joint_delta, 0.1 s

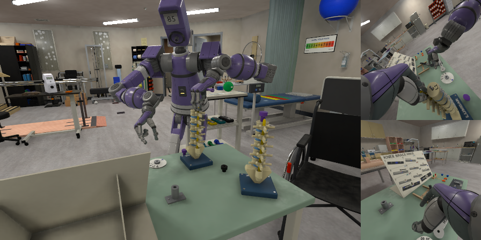R joints 75 29 -80 106 12 -71 121, 537 17 150, 25 51 -82, 90 -44 0, 28, tips 15 17 125, 15 76 125, 6 43 74, -10 40 66. L joints 65 74 -40 129 77 -63 10, 425 210 282, 4 -1 -100, -76 65 -4, 2, tips 15 -37 124, 24 -53 126, 6 -55 126, -10 -40 66. Torso joints 472. Base. Camera 1248 425 473, -90 -33 -28, -34 94 -2

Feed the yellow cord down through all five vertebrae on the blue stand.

R500500500500500500500501t500500500i500499500m500500500r500501500 L500500500500500500500501t500502500i500499500m500498500r500500500 B500500500
